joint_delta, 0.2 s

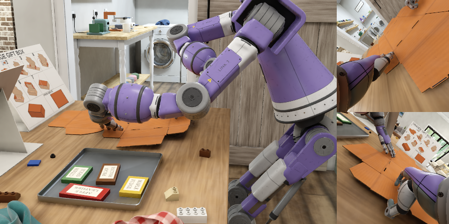R joints 103 8 -121 131 27 -101 129, 315 33 812, 4 0 -100, 100 5 4, 28, tips 17 17 107, 16 76 108, 6 43 74, -10 40 66. L joints 63 25 -18 63 69 -82 -88, 567 206 765, 16 -2 -99, -6 100 -3, 29, tips 55 -104 74, 26 -143 97, 4 -153 102, -18 -145 98. Torso joints 415. Base. Camera 164 1384 1248, 15 -95 -29, -99 -16 1

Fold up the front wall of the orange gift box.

R538530562507582533452485t499506496i500499500m500500500r500500501 L506497474494465499506485t500500500i501506506m509518515r501501500 T499 B500500500
